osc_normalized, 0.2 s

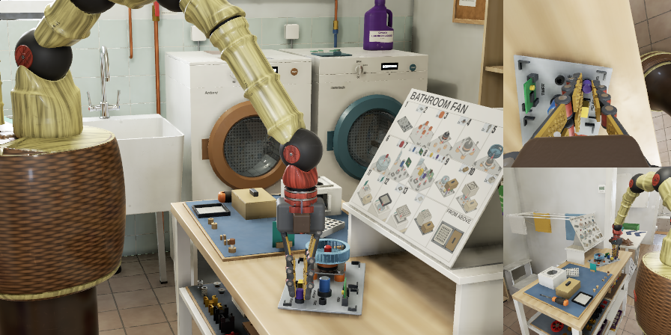R 270 -634 41, 0 -1 -100, -78 62 -1, 14. Base. Camera -640 -1631 616, 60 76 -24, 78 -62 0

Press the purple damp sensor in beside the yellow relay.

[0.000, 0.000, 0.000, 0.000, 0.000, 0.000, 0.63, 0.000, 0.000, 0.000]
